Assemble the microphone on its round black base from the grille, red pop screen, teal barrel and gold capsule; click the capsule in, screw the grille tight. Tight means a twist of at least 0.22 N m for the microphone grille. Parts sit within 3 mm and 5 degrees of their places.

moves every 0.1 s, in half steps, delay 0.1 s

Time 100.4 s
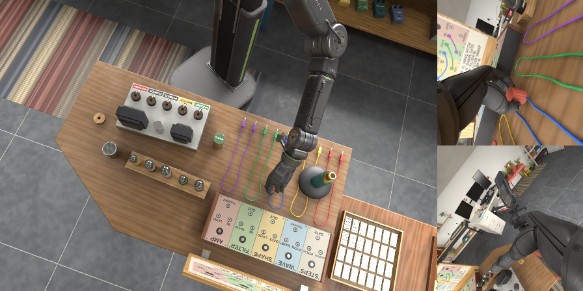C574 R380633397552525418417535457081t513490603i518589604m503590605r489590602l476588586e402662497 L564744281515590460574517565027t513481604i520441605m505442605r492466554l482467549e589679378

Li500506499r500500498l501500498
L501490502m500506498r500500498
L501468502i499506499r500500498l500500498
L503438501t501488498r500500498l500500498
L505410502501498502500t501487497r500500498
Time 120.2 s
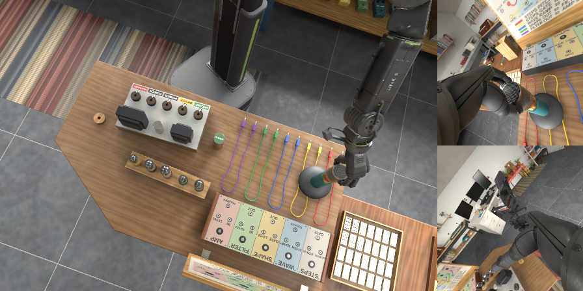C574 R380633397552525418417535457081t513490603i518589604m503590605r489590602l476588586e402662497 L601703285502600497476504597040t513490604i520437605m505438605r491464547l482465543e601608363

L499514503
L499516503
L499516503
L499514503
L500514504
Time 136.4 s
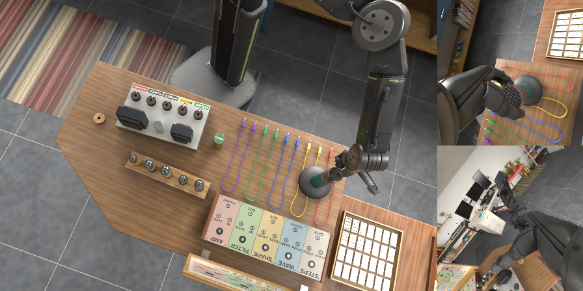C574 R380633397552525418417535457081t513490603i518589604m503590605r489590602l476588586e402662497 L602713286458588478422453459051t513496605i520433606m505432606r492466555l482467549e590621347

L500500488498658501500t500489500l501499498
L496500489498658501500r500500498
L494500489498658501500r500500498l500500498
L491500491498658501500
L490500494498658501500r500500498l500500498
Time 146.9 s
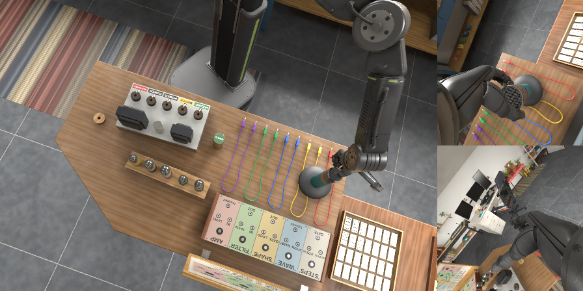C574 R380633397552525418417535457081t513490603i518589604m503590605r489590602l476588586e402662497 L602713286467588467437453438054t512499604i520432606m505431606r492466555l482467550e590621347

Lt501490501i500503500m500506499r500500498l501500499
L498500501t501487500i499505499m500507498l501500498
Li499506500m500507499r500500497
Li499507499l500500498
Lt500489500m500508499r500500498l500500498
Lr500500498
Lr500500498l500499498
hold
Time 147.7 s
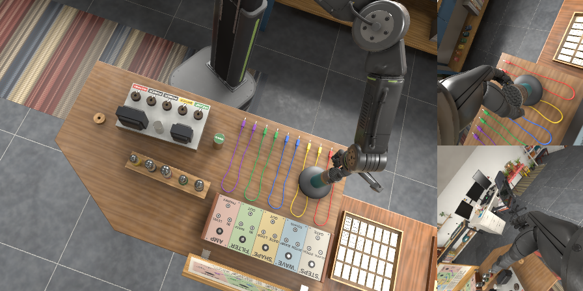C574 R380633397552525418417535457081t513490603i518589604m503590605r489590602l476588586e402662497 L601713286467588467437453438050t513495605i520432605m505432605r492466551l482467546e590621347

L500500500498522501500t499489500r500500498l500499498
L504500495499568503500
L507500492499614503500r500499498l500499498
L505502488498642501500
L502502487498654501500
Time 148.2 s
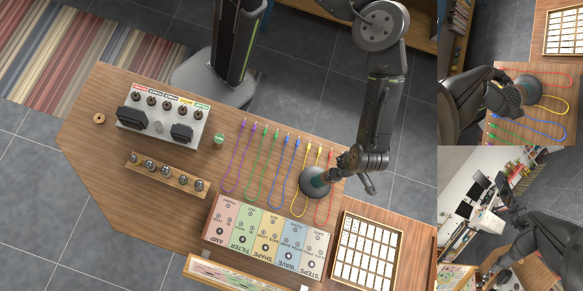C574 R380633397552525418417535457081t513490603i518589604m503590605r489590602l476588586e402662497 L602713286456588483418453467050t512495605i520432605m505432605r492466549l482465543e590621347

L499502487498658501500
L496500489498658501500r500499499
L492500490498658501500
L491500491497658499500
L489500492497658499500
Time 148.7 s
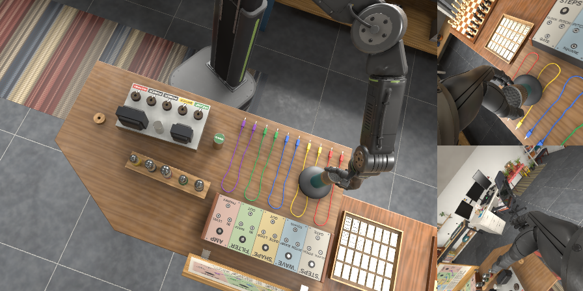C574 R380633397552525418417535457081t513490603i518589604m503590605r489590602l476588586e402662497 L601713284464588531434452558050t511496605i519433605m504432605r492464547l482465543e590623347

L487502498498658501500
L486500499500658500500
L486502503500660500500
L487502505500660500500
L489502508500660500500
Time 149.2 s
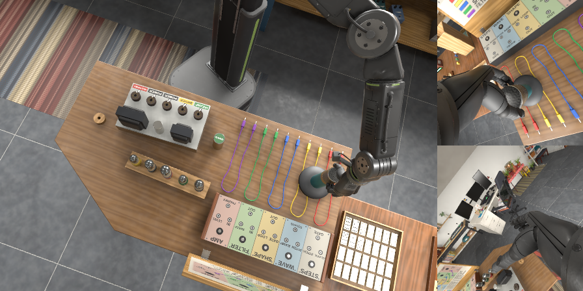C574 R380633397552525418417535457081t513490603i518589604m503590605r489590602l476588586e402662497 L600713284517589543532453582050t513497605i519434605m505434605r492464547l482465543e589627346

L490500510500658500500
L492500514500658500500
L494500515502658499500
L498502517502660499500
L501502518502660499500
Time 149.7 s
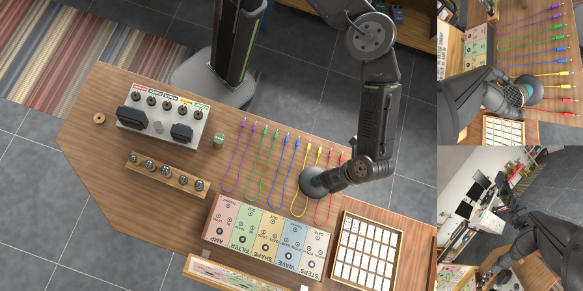C574 R380633397552525418417535457081t513490603i518589604m503590605r489590602l476588586e402662497 L600713285546589508587453518050t514497605i520434605m505434605r492464547l482465543e588628346

L505502518502660499500t496487500i500505500m500505499
L509502516502658499500
L509502513502638499500t498493500i500503500m500503499
L507502508502594499500t501500500i500501500m500501500
L503502505501552497500t501502500i499500500m500501500
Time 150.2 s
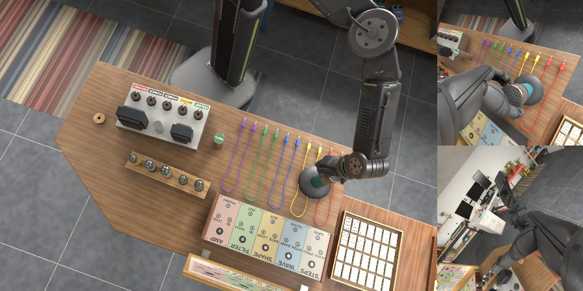C574 R380633397552525418417535457081t513490603i518589604m503590605r489590602l476588586e402662497 L600713286529588464558453433051t513496605i520433605m505433605r492464547l482465543e589627346

Lt500502500i499499500m500499500
L501502502499486498500t500503500i500498500m500498500
L499502498500432500500t500503500i500498500m500497500
L494502494500386500500t500507500i500488500m500489500r500501502l500501501
L493500492500356500500t499506500i500487500m500488500r500501503l500502504
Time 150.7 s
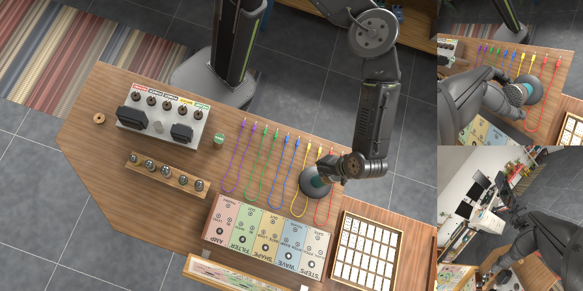C574 R380633397552525418417535457081t513490603i518589604m503590605r489590602l476588586e402662497 L600713286532588465561453436058t514501605i520430605m505430605r492464547l482465543e589626346

L494500489500346500500t499502500i500491500l500501503
L499500489500342500500t499498500r500501505l501502503
L500500488501342502500t500497500l501501504
L503500489501342502500i500501500r500501504
L506500490498342501500t500497500i500504500m500505500l500500503
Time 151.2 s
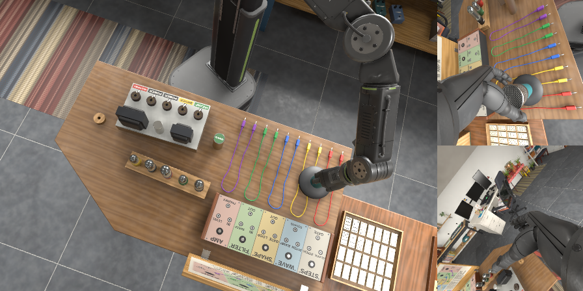C574 R380633396552525418417535457081t513490603i518589604m503590605r489590602l476588586e402662497 L600713285545588513585453523071t513503605i520418606m505419605r492466554l482468548e588628345

L510500492500342500500t500496500i500504500
L512500493500342500500i500504500
L512500498500342500500t500497500i500504500m500505500
L511500499497364499500t500497500i500504500m500505500
L507500501497410499500t500502500i500504500m500505500
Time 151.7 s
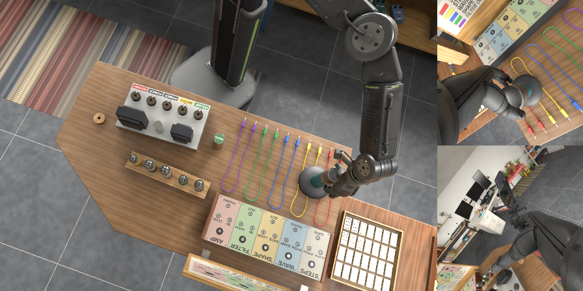C574 R380633397552525418417535457081t513490603i518589604m503590605r489590602l476588586e402662497 L601714284508588547517452586061t513499605i520425606m505426605r492467555l482468550e588627346

Lt500502500i500504500m500505500
Li500504500m500505500
Lt500501500i500504500m500505500
Li500504500m501505500
L502500504500502500500t500501500i500505500m501505500
L500504504500516500500i500505500m500500499
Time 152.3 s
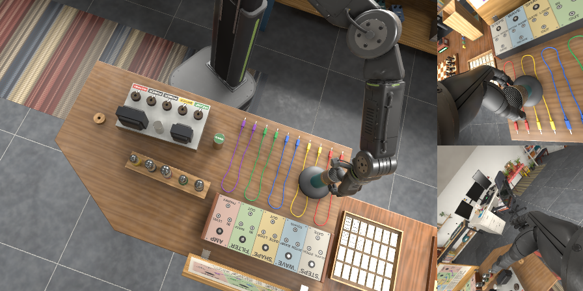C574 R380633396552525418417535457081t513490603i518589604m503590605r489590602l476588586e402662497 L601713284495588546492453588055t512501605i520432606m505434606r492467555l482468550e589626346

L497510504500530500500t500501500i500505500
L496514505500544500500i500501500m500502500
L496516505500550500500t500492501i500503500m500505500l500500499
L496514505500552500500t501481501i500507499m500509499r500500498l501500498
L497512506500552500500t501471499i499512497m500513496
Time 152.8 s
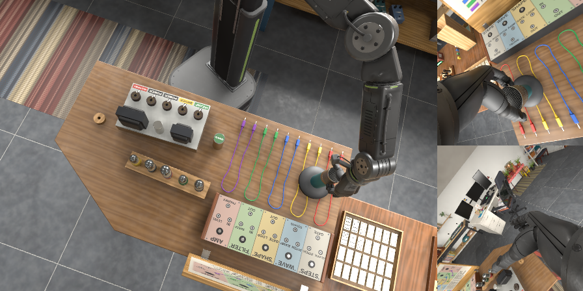C574 R380633397552525418417535457081t513490603i518589604m503590605r489590602l476588586e402662497 L600715284505589546510453588055t513503605i520435606m505435605r492467555l482468550e588627346

L497510506502552499500t500471499r500500497l501500498
L497510506503552501500i499511498m500514496l501500498
L498510505503552501500t499474499r500500498l500500498
L498512505503552501500r500500498l500500498
L498512505504552498500
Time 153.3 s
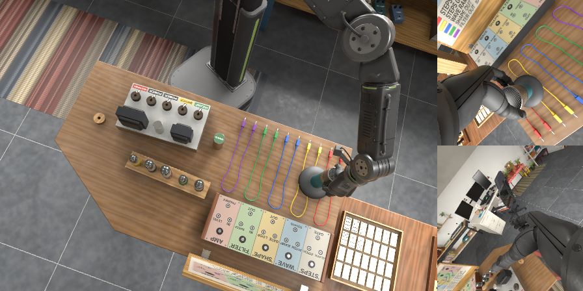C574 R380633397552524418417535457081t513490603i518589604m503590605r489590602l476588586e402662497 L600715284522589540543455578052t514500605i520436605m505434605r492467551l483467547e588629345

L499512507504552498500r500500498l500500498
L499512507504552498500
L501512506504554500500
L501512506504554498500r500499499l500499499
L501512506504552498500
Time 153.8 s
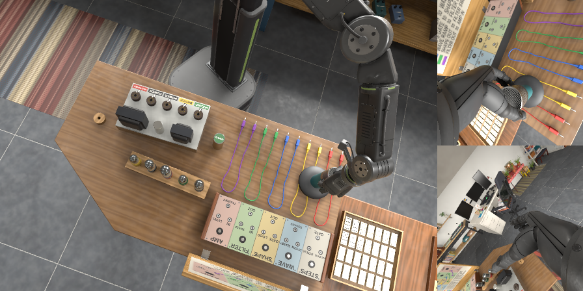C574 R380633397552524418417535457081t513490603i518589604m503590605r489590602l476588586e402662497 L599715284534589530566455560052t513500605i520437605m505435605r492467549l482467544e587630345

L501512506504552498500
L501512506504552498500r499499499l500499499
L503512505504554498500
L504512507504554498500
L504514507503552496500
